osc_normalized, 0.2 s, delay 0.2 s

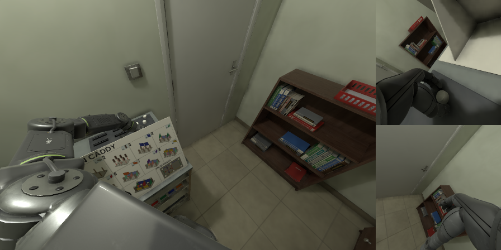R 525 -265 567, 0 0 -100, 100 0 0, 81, tips 13 -10 103, 18 89 104, 3 90 105, -11 90 102, -24 88 86. L 445 449 23, 0 0 -100, -58 81 0, 36, tips 13 -15 105, 20 -63 105, 6 -64 105, -9 -34 55, -18 -32 49. Base. Head 23 49. Camera 125 31 679, 61 26 -75, 39 -92 0

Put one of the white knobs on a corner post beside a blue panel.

[0.000, 0.000, 0.000, 0.000, 0.000, 0.000, -1.00, 0.000, 0.000, 0.000, 0.000, 0.000, 0.000, 0.000, 0.000, 0.000, 0.000, 0.000, 0.000, 0.000, 0.000, 0.000, 0.000, 0.000, 0.000, 0.000, 0.000, 0.000, 0.40, 0.000, -0.011, 0.000, 0.000, 0.010, 0.000, 0.000, 0.013, 0.000, 0.000, 0.000, 0.000, 0.000, 0.000, 0.000, 0.000, 0.000, 0.000, 0.000, 0.000]
